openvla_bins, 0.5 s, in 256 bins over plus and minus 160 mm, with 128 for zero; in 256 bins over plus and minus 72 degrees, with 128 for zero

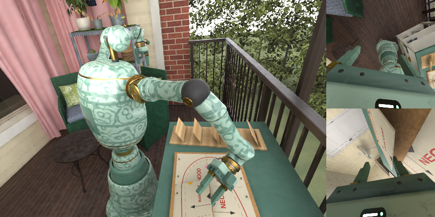R 146 302 604, -68 69 -25, 61 72 33, 63. L -149 -338 1315, 10 87 49, 65 31 -69, 110. Base. Camera 654, -10 -87 -49

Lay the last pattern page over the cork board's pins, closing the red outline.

130 129 128 128 128 128 254 128 128 128 128 128 128 255 128 128 128
